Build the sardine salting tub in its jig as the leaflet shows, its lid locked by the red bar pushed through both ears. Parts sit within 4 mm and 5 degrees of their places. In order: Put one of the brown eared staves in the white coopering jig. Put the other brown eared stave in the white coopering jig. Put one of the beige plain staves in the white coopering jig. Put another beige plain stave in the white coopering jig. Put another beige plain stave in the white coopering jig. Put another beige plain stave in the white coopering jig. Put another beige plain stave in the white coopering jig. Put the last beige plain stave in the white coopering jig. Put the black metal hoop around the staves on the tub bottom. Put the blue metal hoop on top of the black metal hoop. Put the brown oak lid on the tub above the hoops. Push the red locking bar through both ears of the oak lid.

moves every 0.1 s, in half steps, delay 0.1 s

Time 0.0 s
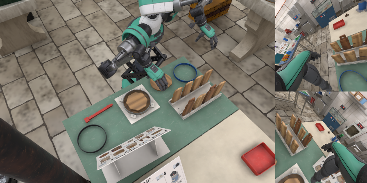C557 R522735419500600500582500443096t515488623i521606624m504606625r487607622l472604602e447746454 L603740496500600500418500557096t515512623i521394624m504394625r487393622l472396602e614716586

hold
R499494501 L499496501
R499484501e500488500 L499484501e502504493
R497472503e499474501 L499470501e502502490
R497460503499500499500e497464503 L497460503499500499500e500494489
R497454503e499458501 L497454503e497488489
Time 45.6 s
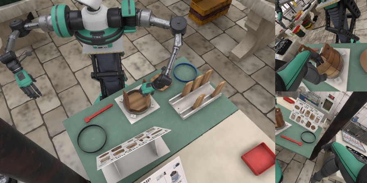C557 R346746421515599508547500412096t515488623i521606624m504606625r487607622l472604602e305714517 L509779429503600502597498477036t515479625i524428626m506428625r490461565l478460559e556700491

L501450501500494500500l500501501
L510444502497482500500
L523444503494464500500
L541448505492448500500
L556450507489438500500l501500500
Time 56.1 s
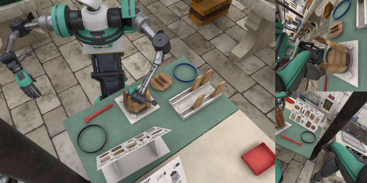C557 R346746421515599508547500412096t515488623i521606624m504606625r487607622l472604602e305714517 L487772414466594504481498402009t516465625i524441626m507440625r490457556l478458551e529700458

L499510501
L500510500
L500510500
L500510500
L500508500
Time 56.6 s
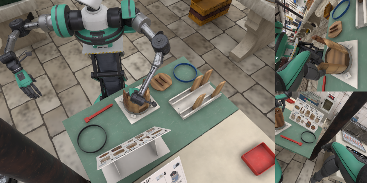C557 R346746421515599508547500412096t515488623i521606624m504606625r487607622l472604602e305714517 L487775414467594505480499402009t516465625i524441626m507440625r490457556l478458551e528702457

L500508500
L499510501
L500510503
L501510501
L501510501
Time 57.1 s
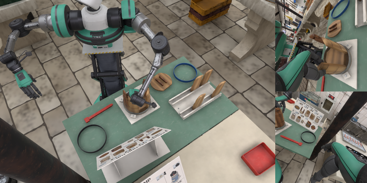C557 R346746421515599508547500412096t515488623i521606624m504606625r487607622l472604602e305714517 L487778414467594505480498402009t516465625i524441626m507440625r490457556l478458551e528704457

L500510500m499507496
L500510500
L500508500
L500498500
hold
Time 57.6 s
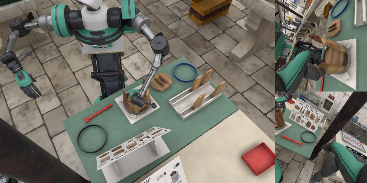C557 R345746421515599508547500412096t515488623i521606624m504606625r487607622l472604602e305714517 L487780414467594505480498402009t515465625i524442626m506441624r490457556l478458551e527704457

hold
Lt503485495m500506498
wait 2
Lt502488496i499507498m500504498
Lt501495499i500503499m500502499
Lt500501500i500499500m500499500
Lt500501500m500499500
Lt500501500i499498500m500498500
Lt500502500i500498500m500497500
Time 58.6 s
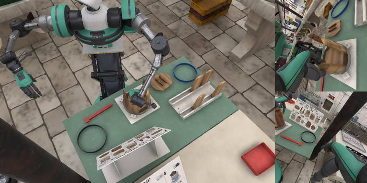C557 R346746421515599508547500412096t515488623i521606624m504606625r487607622l472604602e305714517 L487779414467594505480498402013t515468625i524440626m506439625r490457556l478458551e527704457

Lt500505500i500494500m500495500r500500501l500500501
Lt500510499i500490499m500490500r500502504l501502503
Lt500510499i500490499m500490500r500501503l501502506
Lt500506499m500494500r500502506l500501503
Li500497500r500500504l501502503
Lr500500504l501502503
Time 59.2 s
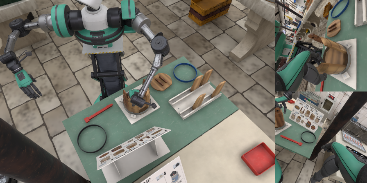C557 R346746421515599508547500412096t515488623i521606624m504606625r487607622l472604602e305714517 L487780414467594505480498402035t515478624i524429625m506428625r490459560l478460555e527704457

Lr500500502
L500486500r500500502
L500470500l500500501
L501454501500494500500r500500502l500499501
L504448504499488499500r500501501
